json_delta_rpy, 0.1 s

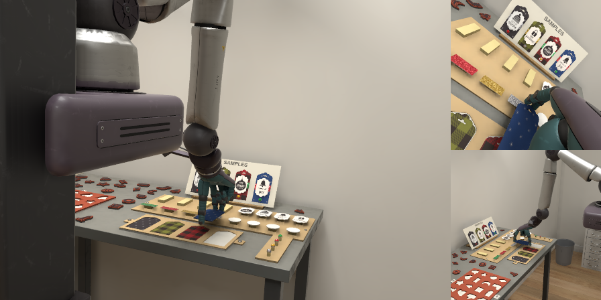R 537 20 36, 3 0 -100, 100 1 3, 95, tips 15 -7 124, 24 103 125, 6 102 125, -10 40 65, -21 39 58. Base. Camera -393 -373 348, 92 36 -15, 37 -93 6

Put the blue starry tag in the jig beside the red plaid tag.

{"arm": {"position": {"x": -12.6, "y": -12.5, "z": -3.5}, "grip": 0.96}}
